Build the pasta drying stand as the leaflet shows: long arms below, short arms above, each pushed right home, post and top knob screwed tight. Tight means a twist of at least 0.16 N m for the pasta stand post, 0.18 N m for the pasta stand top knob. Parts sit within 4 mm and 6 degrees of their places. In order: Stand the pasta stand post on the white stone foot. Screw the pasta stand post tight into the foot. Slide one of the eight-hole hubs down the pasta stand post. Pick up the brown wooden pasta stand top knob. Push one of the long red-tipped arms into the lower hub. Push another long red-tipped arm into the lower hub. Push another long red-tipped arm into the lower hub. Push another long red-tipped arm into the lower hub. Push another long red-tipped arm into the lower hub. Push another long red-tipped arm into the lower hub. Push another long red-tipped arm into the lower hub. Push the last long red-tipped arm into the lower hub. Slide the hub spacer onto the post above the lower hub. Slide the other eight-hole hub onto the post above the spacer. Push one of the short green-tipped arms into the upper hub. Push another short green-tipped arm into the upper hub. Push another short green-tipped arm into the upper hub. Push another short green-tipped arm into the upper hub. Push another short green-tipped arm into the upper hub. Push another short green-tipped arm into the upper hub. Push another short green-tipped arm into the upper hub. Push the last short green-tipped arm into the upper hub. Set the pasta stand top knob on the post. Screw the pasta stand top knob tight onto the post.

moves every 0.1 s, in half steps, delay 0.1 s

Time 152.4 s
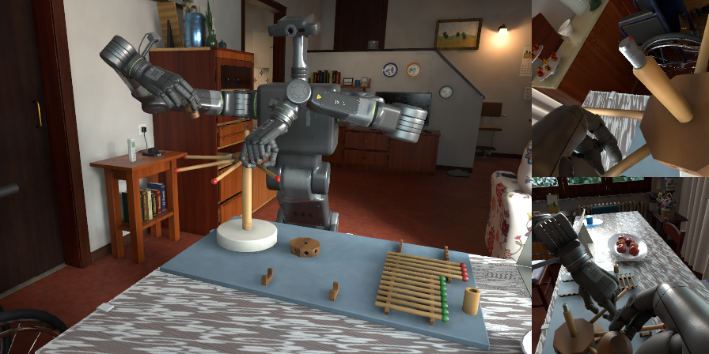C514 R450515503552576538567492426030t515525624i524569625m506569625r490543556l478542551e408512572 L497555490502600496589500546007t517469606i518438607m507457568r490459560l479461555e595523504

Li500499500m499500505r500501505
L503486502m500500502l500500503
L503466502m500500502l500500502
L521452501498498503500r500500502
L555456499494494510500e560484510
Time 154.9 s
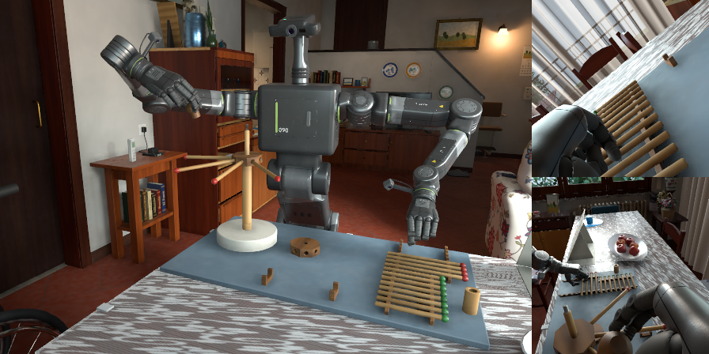C514 R451514503552576538567492426030t515525624i524569625m506569625r490543556l478542551e408512572 L600605476486594468536535586007t517469606i518437608m506457574r490460566l478461559e661524558

hold
hold
hold
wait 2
L497496501
hold
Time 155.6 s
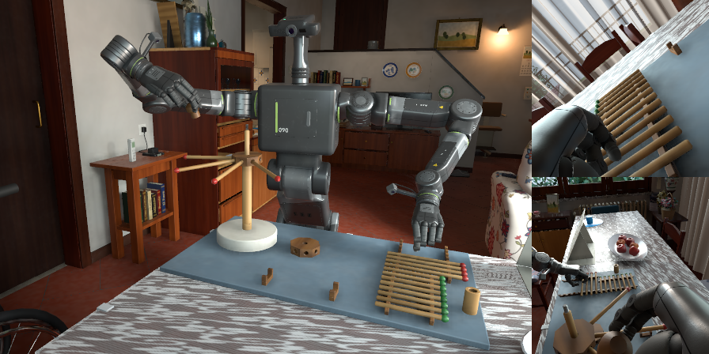C514 R451514503552576538567492426030t515525624i524569625m506569625r490543556l478542551e408512572 L601606476486594468535535587007t517469606i518437608m506457574r490460566l478461559e661524558

hold
L497498501
hold
hold
L499512502498500499500t500499500i500501499
L497526501t500497499i500504498m500500499r500500498l500500499
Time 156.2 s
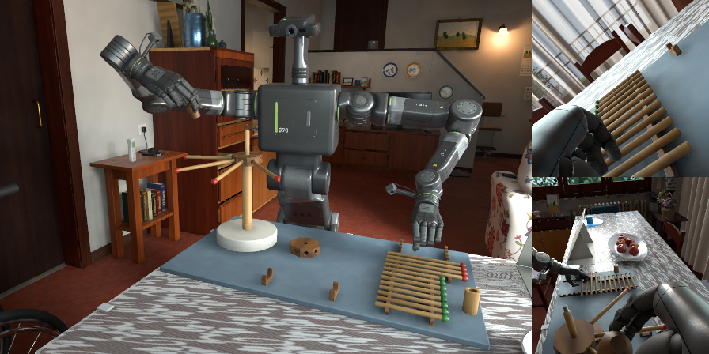C514 R451514503552576538567492426030t515525624i524569625m506569625r490543556l478542551e408512572 L600606475486594468536535587007t517469606i518437608m506457574r490460566l478461559e661525558

L497534501t500499500i500501500m500500501r499500500l500501500
L500526500t500498500i500502500m500500499r500500499l500500499
L499516502t501496499i501504499m500500497r500500497l501500497
Lt500501500i500501500m500500501r500500501l501500500
Lt500502501i500499501
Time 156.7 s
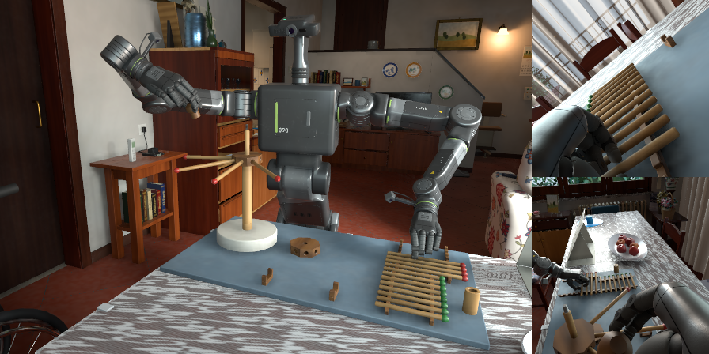C514 R451514503552576538567492426030t515525624i524569625m506569625r490543556l478542551e408512572 L600612475487593467536536586002t518465605i519441606m506457572r490460564l479461557e660529556

Li499497502m500500502r500500502l500500502
Rt502512497 Lm500499501
hold
Lt500496500i500504501
hold
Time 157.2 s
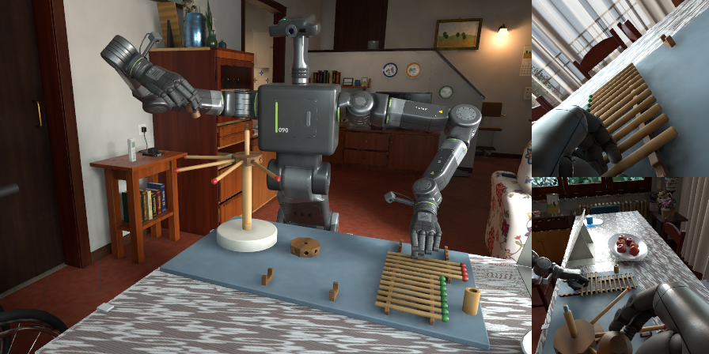C514 R451514503552576538567492426030t516525624i524570625m506569625r490543556l478542551e408512572 L600612476487593467536535586004t518467606i518440607m506456574r490460566l479461559e660529556

Lt500496500
Rt500511497i499494498 L500500500t500502500i500500499
Lt500499498i500502498m500500499
Lt501497497i501504497m500500497r500500497l500500497
Lt501495497i501505498l501500497
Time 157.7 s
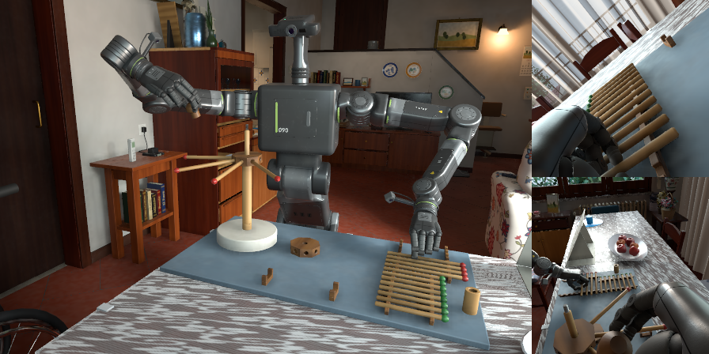C514 R450514503552576538567492426030t516525624i524569625m506569625r490543556l478542551e408512572 L600612475487593467536535586001t518465606i519443607m506456574r490460566l479461559e660529556

Lm500500497r500500497
Lt500495498m500500497r500500497l501499498
Lm500500497r500500497l500500498
Li500505499m500500497r500500497l500500498
Lm500500497r500500497l500500498
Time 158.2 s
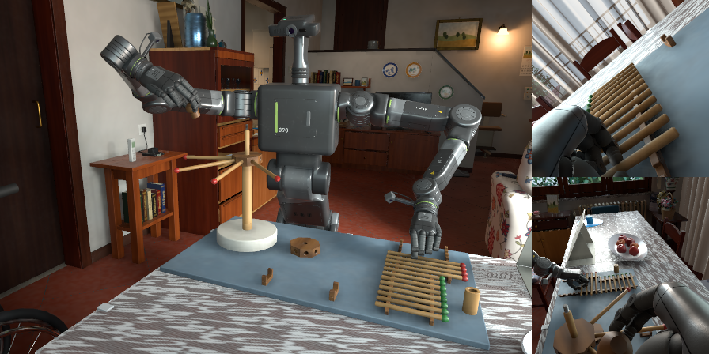C514 R451514503552576538567492426030t516525624i524569625m506569625r490543556l478542551e408512572 L600612475487593467535535586000t518464605i519444607m506456569r490460561l479460555e660529556

L499488502
L499466502t501494498i501505498m500500497r500499498l500499498
L482440505
L453424518503502499500i501506497m500500497l500499498
L420420532504502498500m500499498r499499499
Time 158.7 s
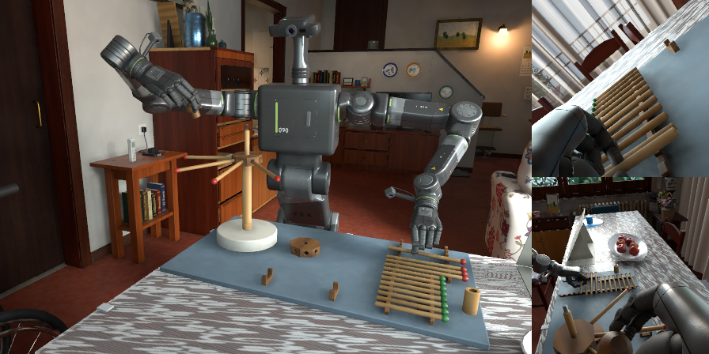C514 R451514503552576538567492426030t516525624i524569625m506569625r490543556l478542551e408512572 L598605476487594467535535587000t518464606i519444608m506456565r491460558l479459552e661524558

L398422542507502497500
L384424545509502496500
L378426543509504496500r500499499l500499500e476538452
L377426540510502495500e461546428
L375422537512502493500
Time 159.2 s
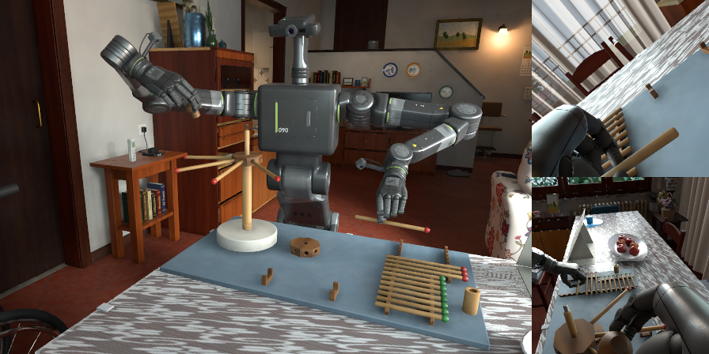C514 R450514503552576538567492426030t516525624i524569625m506569625r490543556l478542551e408512572 L573586485488596473538529588000t518464606i519444608m506455563r490458557l478458551e657530549

L377422533514500492500r500498499
L380418528515496491500
L380414525516494489500
L381410524517492487500e336496367
L383410523517490487500e327470385
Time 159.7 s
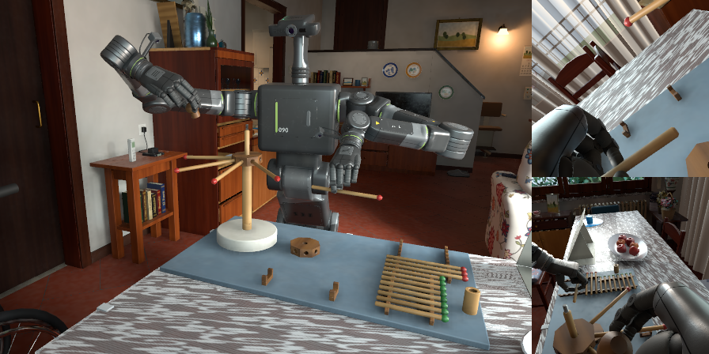C514 R450515503552576538567492426030t516525624i524569625m506569625r490543556l478542551e408512572 L540565493496599487537513592000t518464606i519444608m506455563r490457556l478458551e629539519

Rt500512498i499495499 L383414528519488486500e325430406
L395436531515490488500e354410435
L416468527508492491500e393410463
L448494519505494496500e440442483
L477500509e473472494
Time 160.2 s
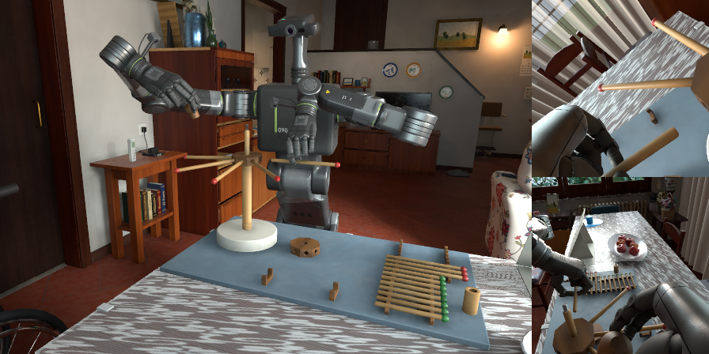C514 R450515503552576538567492426030t515525625i523569625m506569625r490543556l478542551e408512572 L517553500506600497531501595000t518464606i519444608m506455563r490457556l478458551e598521504

L496500502
hold
hold
hold
hold
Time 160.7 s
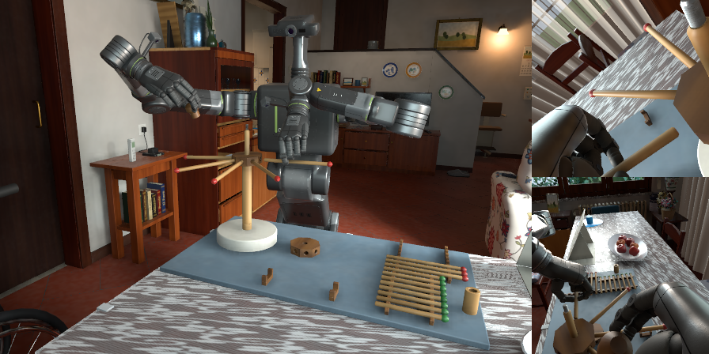C514 R450514503552576538567492426030t515525625i523569625m506569625r490543556l478542551e408512572 L517553500506600498530500595000t518464606i519444608m506455563r490457556l478458551e597521504

L503500502
L506500502
hold
L503498502
hold
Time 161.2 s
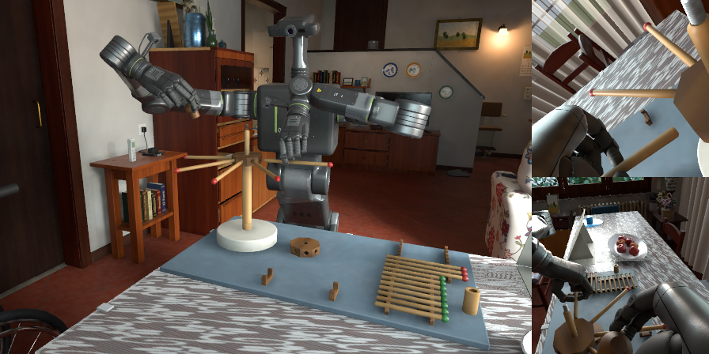C514 R450515503552576538567492426030t515525625i523569625m506569625r490543556l478542551e408512572 L517554500505600498530500595000t518464606i519444608m506455563r490457556l478458551e597521504

hold
Ll501501501
hold
hold
Ll501501501
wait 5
L499496502500502500500
L494494501501504498500e496482500
L485494505e487474499
L479496508e478474498
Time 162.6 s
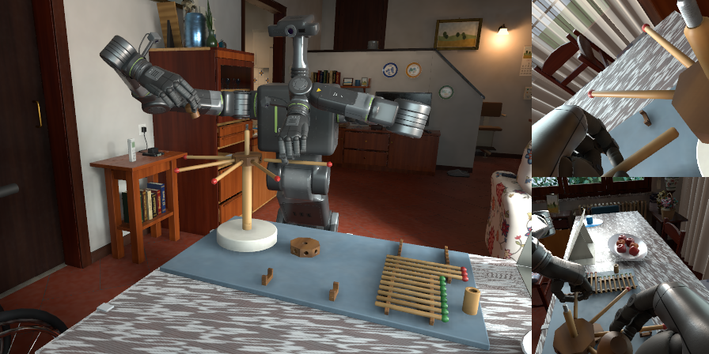C514 R450515503552576538567492426030t515525625i523569625m506569625r490543556l478542551e408512572 L516553500506600498532500595000t518464606i519444608m506455563r490456556l479460552e596518504

L472498511e469488497
L471500512e466492497
L474498512e468494498
L476498511499502502500e472498499
L484498499499514502500
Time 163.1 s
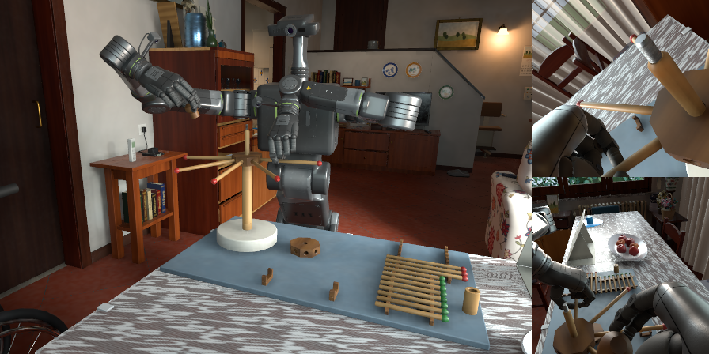C514 R450515503552576538567492426030t515525625i523569625m506569625r490543556l478542551e408512572 L509553502506600498532499595000t518464606i519444608m506455563r490456556l479460552e589516503

L490498486499526502500
L488498474499542502500
L483498470500552500500e529522502
L478498467500558500500
L474498469500558500500
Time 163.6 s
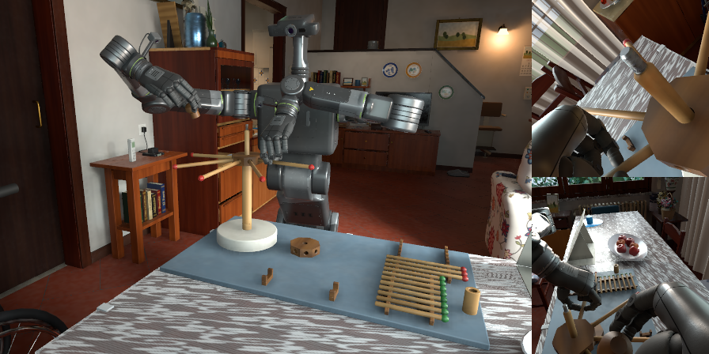C514 R450515503552576538567492426030t515525625i523569625m506569625r490543556l478542551e408512572 L505553497506600497558499581000t517464606i519444608m506455563r490456556l479460552e594519504

L472498473499558502500
L471498479499554502500
L475498484499546502500
L479498489499536502500
L484498495499528502500
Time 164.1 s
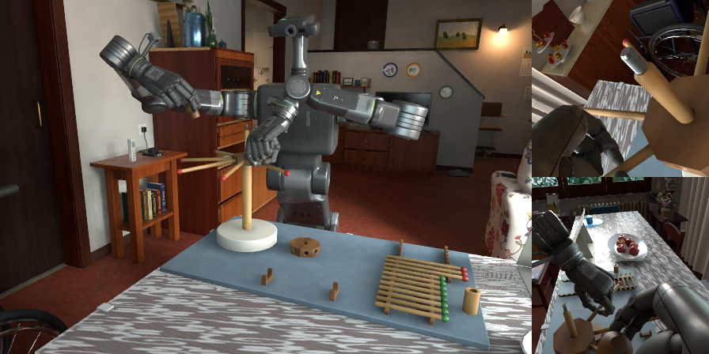C514 R450515503552576538567492426030t515525625i523569625m506569625r490543556l478542551e408512572 L498553491504600494588500548000t518464606i519444608m506455563r490456556l479460552e594522504

L489498498499520502500
L496498500500512500500
Rt499512497 L500498500500504500500
L505498503500496500500
L507500504500492500500
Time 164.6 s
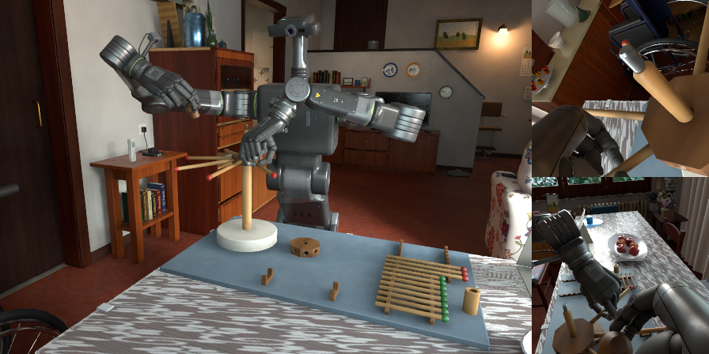C514 R450515503552576538567492426030t515525624i523569625m506569625r490543556l478542551e408512572 L495553490503600494593500537000t518464606i519444608m506455563r490456556l479460552e594523504

L507502504
L505502503
L503502502500498500500
hold
hold
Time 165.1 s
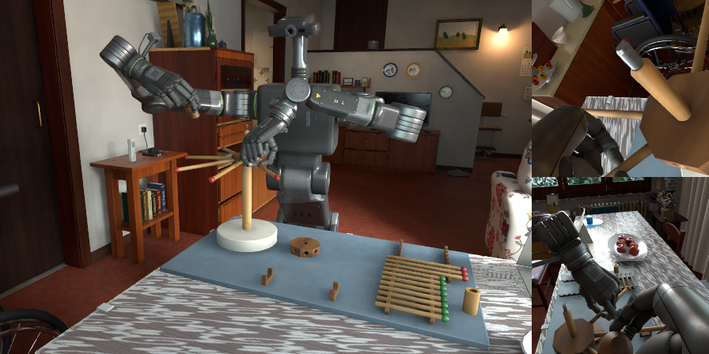C514 R450515503552576538567492426030t514525624i523569625m506569625r490543556l478542551e408512572 L496554490503600494591500541000t518464606i519444608m506455563r490456556l479460552e594523504

hold
Rt501512498
L503498502500498500500
hold
L505498503499498502500
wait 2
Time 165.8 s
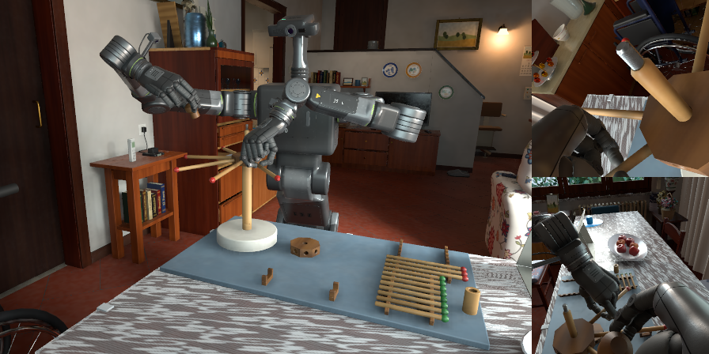C514 R450515503552576538567492426030t514525625i523569625m506569625r490543556l478542551e408512572 L496554490503600494591500542000t518464606i519444608m506455563r490456556l479460552e595523504

hold
L502498501501500498500t501496498i501504498l500501501
Lt500499499i500502499l500500501
Lt500501500i500499500l500499500
Rt502512497 Lt500501500l500499500
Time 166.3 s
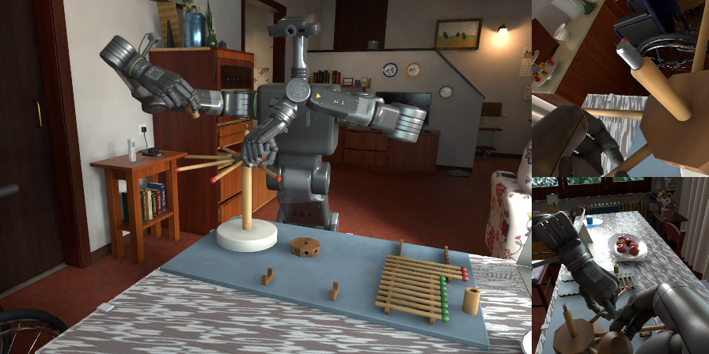C514 R450515503552576538567492426030t514525625i523569625m506569625r490543556l478542551e408512572 L496554490503600495591499542000t517465606i519444608m506455563r490456556l478460553e594523504

Lt500502500i500498500
Lt500503501i500498499
Lt500505502i499494500m500500502r500501501
Lt500503500i499495500m500501506r500502505l501501504
Lt500501499m500500506r500501504
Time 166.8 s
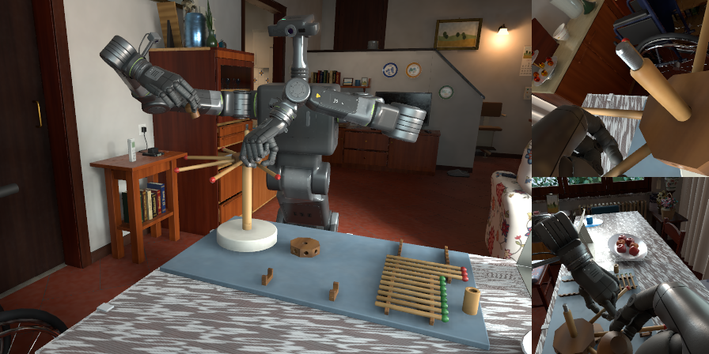C514 R450515503552576538567492426030t515525625i523569625m506569625r490543556l478542551e408512572 L496554490503600495591499542007t517469607i518439608m506455564r490457556l478459553e594523504

Lm500500506r500502507l500501502
Lm500500505l500500502
Lm500501504r500501504
L503494502m500501503r500500502
L503476502r500500502l500500502
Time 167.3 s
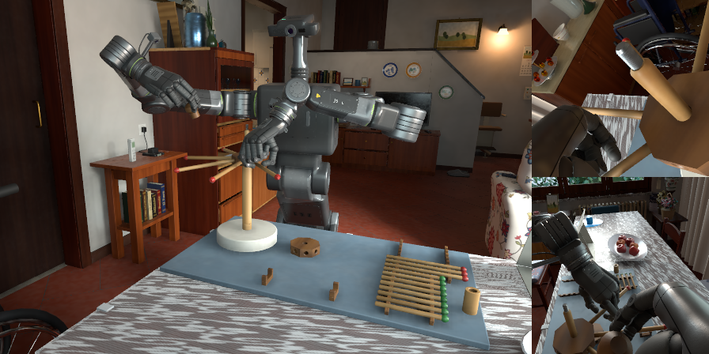C514 R450515503552576538567492426030t515525625i523569625m506569625r490543556l478542551e408512572 L496554490503600495591499542008t517469606i518437608m507456573r490459564l478460557e594523504

L508456503499498502500
L535450496493494507500
L571462493489490514500l501500501e579492514
L607492485487486520500e623516531
L624524480485484524500e646538550
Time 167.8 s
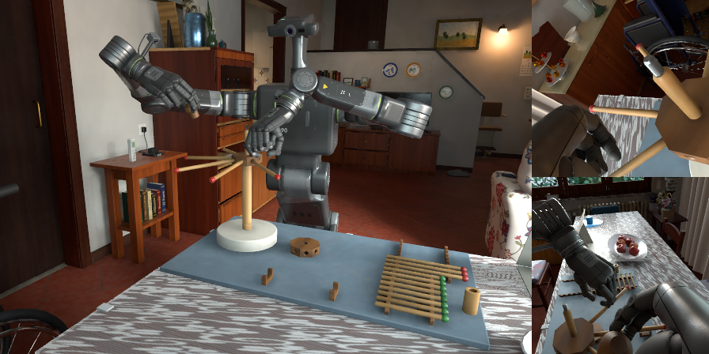C514 R450515503552576538567492426030t515525625i523569625m506569625r490543556l478542551e408512572 L504546489498599489588507546008t517469606i518437608m507457574r490460566l479461559e607521507

L629552476486482522500e647550567
L625562475487482520500e640546582
L620568472490482520500e626538592
L615570471491480518500e611526597
L615574471494478517500e596514599
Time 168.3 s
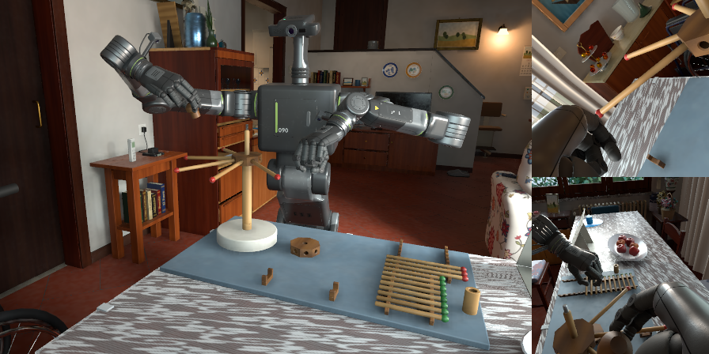C514 R450515503552576538567492426030t515525625i523569625m506569625r490543556l478542551e408512572 L534559482482596477577528557008t517469606i518437608m507457574r490460566l479461559e640531527

L614576473496478514500e580502594
L614576473497478512500e564496586
L613576472498476511500e549486572
L612574474500474507500
L612574476501472506500
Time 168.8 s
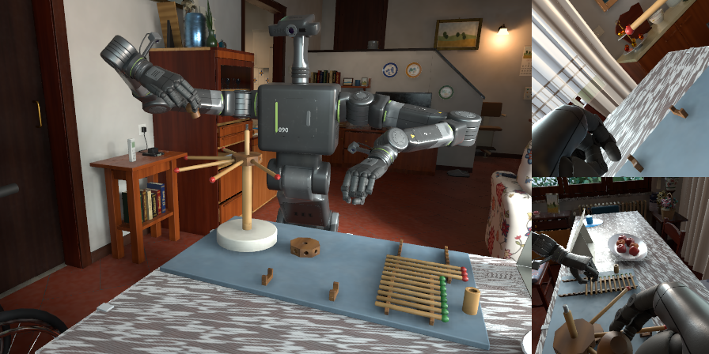C514 R450515503552576538567492426030t515525625i523569625m506569625r490543556l478542551e408512572 L561578475477593470561538569008t517469606i518437608m507457574r490460566l479461559e656530547

L613574479501472503500
L613574482502472501500
L610572487503470499500
L605572491504470498500
L579566496504478498500
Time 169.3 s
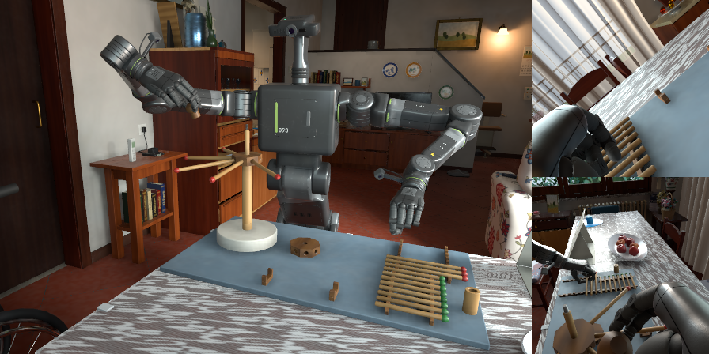C514 R451514503552576538567492426030t515525625i523569625m506569625r490543556l478542551e408512572 L589596470483593467542537583008t517469606i518437608m507457574r490460566l479461559e660527555

L550552499502488497500
L523532501
hold
hold
hold
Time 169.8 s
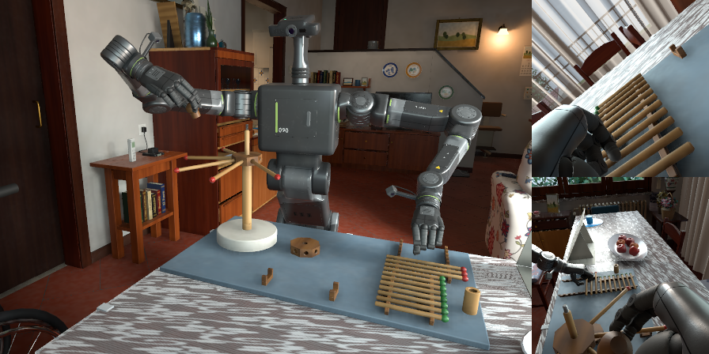C514 R450514503552576538567492426030t515525625i523569625m506569625r490543556l478542551e408512572 L598606470486594467536535586008t517469606i518437608m507457574r490460566l479461559e660529555

hold
hold
Rt500512498 L497496501
L497496501500498500500
hold
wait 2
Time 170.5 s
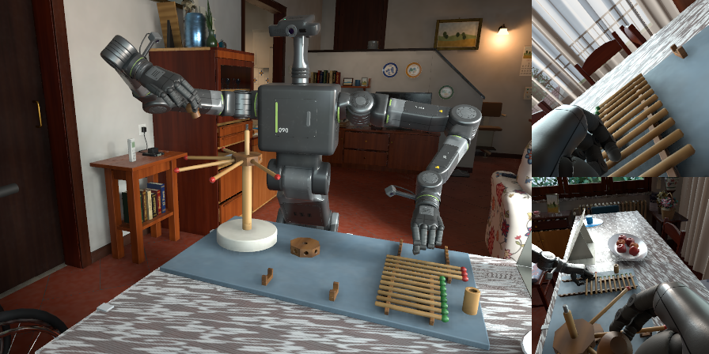C514 R450514503552576538567492426030t515525625i523569625m506569625r490543556l478542551e408512572 L598605469487594467536535587008t517469606i518437608m507457574r490460566l479461559e660529555

L498512503t500499500i500501499
L498528506t501497499i501504498m500500499r500500498l500500499
L498536506t500499500i500501500m500499500r500501500l500501500
L501530503t500498499i500502499m500500499r500500499l500500499
L499514502500502500500t500496499i500504499m500500497r500500497l500500497
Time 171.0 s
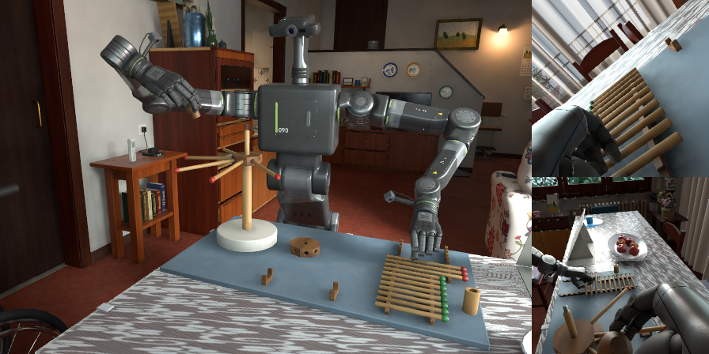C514 R451514503552576538567492426030t515525625i523569625m506569625r490543556l478542551e408512572 L598611470487594467536535587005t518467605i518439607m507457573r490460566l479461559e659532554

Lt500501500i500500501m500500501r500500501l500500501
L501498503t500499500i500502500m500500501r499500500l500500501
Lt500502501i500498501m500500502r500500502
Lm500500501l500500501
Lt500501501i500498501r500500501
